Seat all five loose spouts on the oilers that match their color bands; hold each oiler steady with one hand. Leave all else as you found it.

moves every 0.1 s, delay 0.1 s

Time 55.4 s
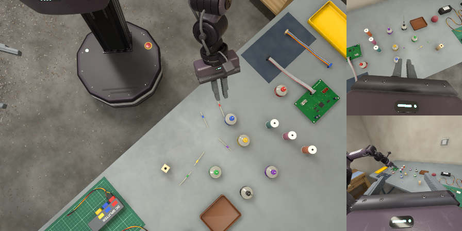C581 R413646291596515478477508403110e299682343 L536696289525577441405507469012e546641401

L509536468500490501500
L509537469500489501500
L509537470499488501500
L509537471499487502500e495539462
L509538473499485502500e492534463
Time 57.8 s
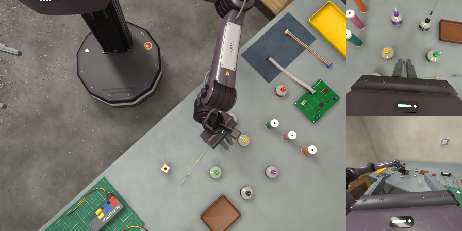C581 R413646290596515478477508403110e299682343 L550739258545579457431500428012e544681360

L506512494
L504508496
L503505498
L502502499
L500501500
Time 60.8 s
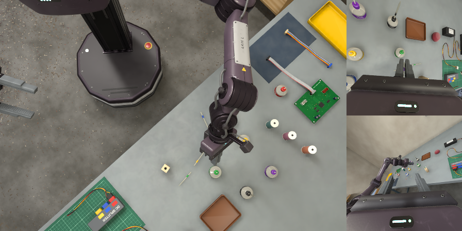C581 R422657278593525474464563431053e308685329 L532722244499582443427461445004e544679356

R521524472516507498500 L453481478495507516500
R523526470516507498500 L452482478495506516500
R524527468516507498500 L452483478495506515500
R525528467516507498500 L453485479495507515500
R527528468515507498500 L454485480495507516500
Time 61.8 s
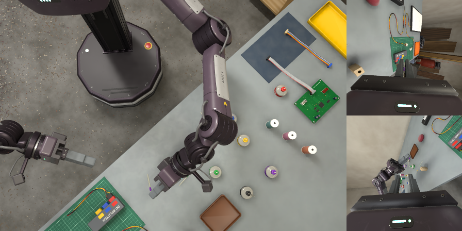C581 R450687243589535471461591489024e338693310 L484707220440553440455416472004e528687335

R529524473513507497500 L482497493496505513500
R527520477512507497500 L488497496497504510500
R520513485509506498500
R513507492505504499500 L497499502
R505502497502502499500 L498499503500500500500
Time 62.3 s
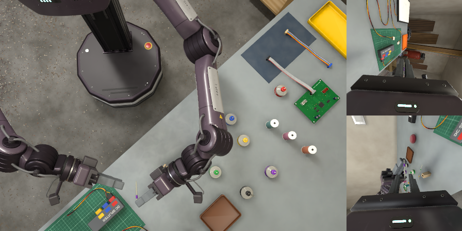C581 R466700229587539469464592515024e356692305 L476705216426535442471406480004e522689331

hold
hold
hold
hold
hold
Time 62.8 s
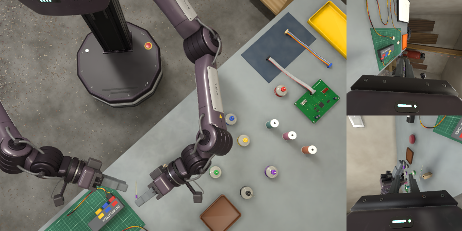C581 R467700228587539468465592518024e358691305 L476705216426535442471406480004e522690331

R498498502 L498499502
R497497503
L498499502
hold
hold
R507503498 L499499502
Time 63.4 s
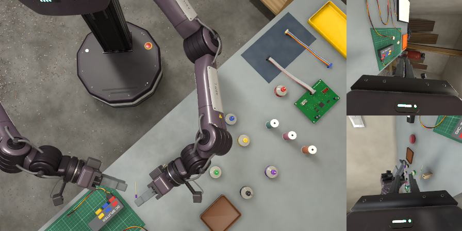C581 R467700228587539468465592518024e358692305 L475705216426535442471406480004e522690331

R515506495
R517507495
R513506496
R508503497
R504501499500500500500
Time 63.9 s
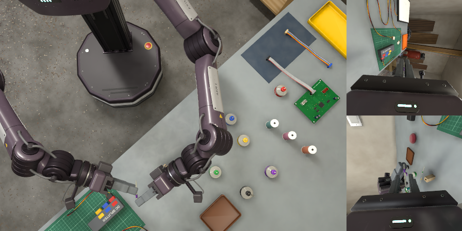C581 R474703225587539468465592518024e365690304 L476705216426535442471406480004e522690331

hold
hold
R499499502500500500476
hold
hold
hold
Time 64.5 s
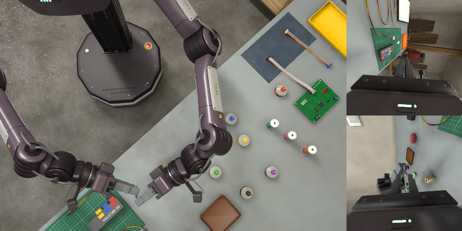C581 R475704225587539469465592518012e366689303 L475705216426535442471406480004e522690331

hold
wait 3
L498500502500500500514
hold
hold
hold
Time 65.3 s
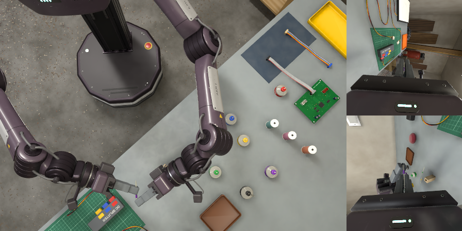C581 R475704225586539469465592518003e366689303 L476705216426535443472406480004e522690331

hold
hold
R499500502503501499500 L503496504
R500499502507503498500 L510493510
R502497503511504496500 L517492514499499497500
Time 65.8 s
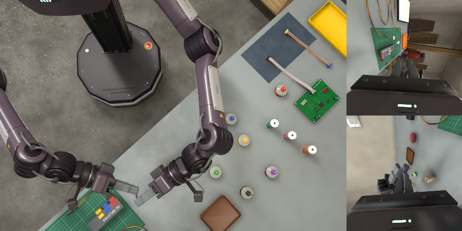C581 R475704225587539469466592521003e366689303 L477705217426535443471406480018e522690331

R504495504513505495500 L522492515497496492500
R505495504515506495500 L527494515496494488540
R506494504516507495500 L533497514496494485540
R506494503515506495500 L539500513496494484540
R507494503515506495500 L544501513496494485540
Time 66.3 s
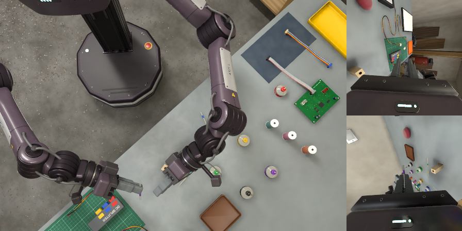C581 R479701226587539470478585548003e371689304 L492702224439545434455413482018e532689342

R508493503515506495500 L547503513497495485540
R508494505515506495500 L548504513498495485540
R507495504515506495500 L549505512498495486527
R507495503515506495500 L549506511498495486500
R507495503515506495500 L548507511499495486500
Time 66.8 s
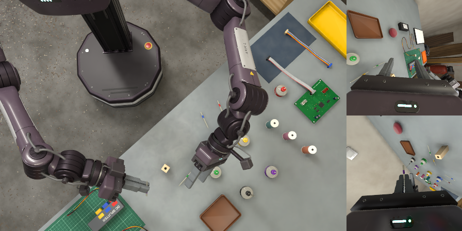C581 R484699227587540471493568573003e377689304 L519705231460555427434427481058e541683354

R507496503515506495500 L548508511499496487500
R506497503515507496500 L549509510500496487500
R506496503515507496500 L549510510500496486500
R506497502516506495500 L548510509500496486500
R505498502515506495500 L548512510501496486500
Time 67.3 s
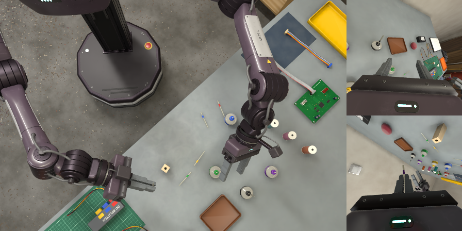C581 R488697228587540472508544589003e382688305 L547710236481562424419446476068e546678361

R505499502515506495500 L548513509501496485500
R504499502515506496500 L547515508501495484500
R504499502515506496500 L544516507502495484500
R504500502515506495500 L541517507502495483500
R503501501514506496500 L534518505503496483500
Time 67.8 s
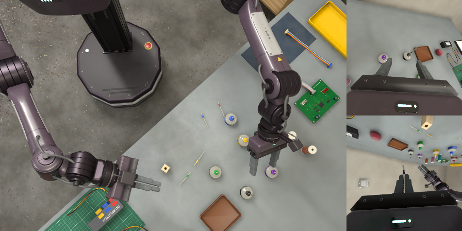C581 R492697228588541474521515597003e387686306 L573719239506566425410472468068e547675364

R501500501511505497500 L527519504504496484500
R500499501507503498500 L519516502503496486500
R499500502 L510514501502496488500
L503508501502497492500
L500502501
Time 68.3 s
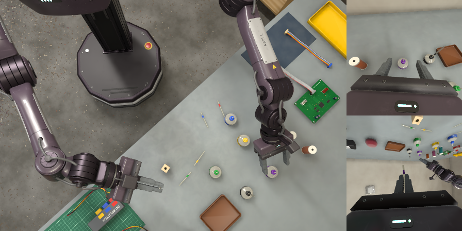C581 R493698227588541475527500596003e390684306 L585729240529566431408498461068e546677362

L499498501500500499500
hold
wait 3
R498499503
hold
hold
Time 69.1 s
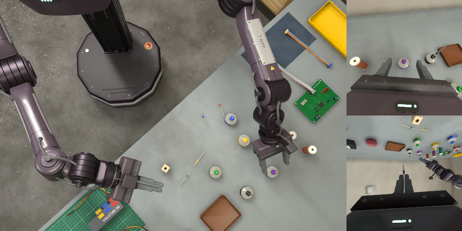C581 R493698228588541475527500596003e390685307 L585729240530566431408500460068e546678362

hold
R498499502 L501509498
L502518495
R498499502 L502522493
L502521493
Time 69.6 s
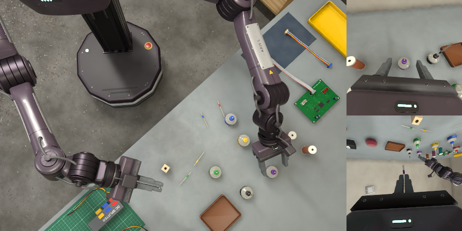C581 R493698228588541475527500596003e390685307 L586735238530566431408500460068e545680360

L501518495
L501514497
L500509498
L499505499
L499502500
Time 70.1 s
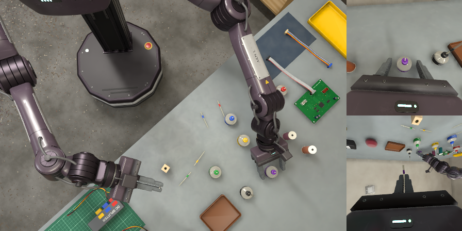C581 R493698228588541475527500596003e390685307 L588744235530566431408500460068e541684354

L499501501
hold
hold
L499498501499500500460
L499498501499500500460
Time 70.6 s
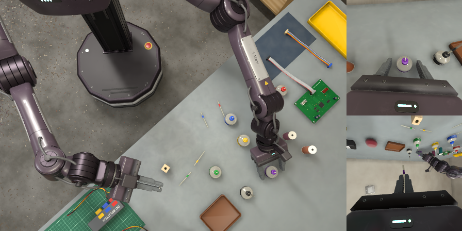C581 R493698228588541475527500596003e390685307 L588744235530566431408500460068e541684354

L499498502500500500460
hold
L498498502500499500460
L498498502500500500460
hold
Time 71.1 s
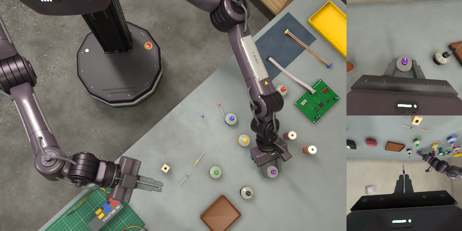C581 R493698228588541475527500596003e390685307 L587744235530566431408500460041e541684354

hold
L499499501
hold
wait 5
L498498501
hold
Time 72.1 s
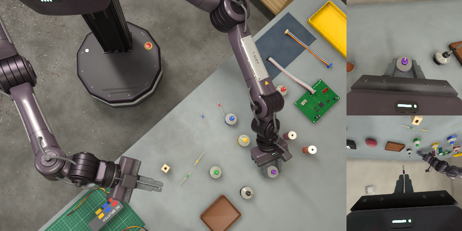C581 R493698228588541475527500596003e390685307 L588744235530566431408500460041e541684353

L498498502
hold
hold
L499488501
L498478501
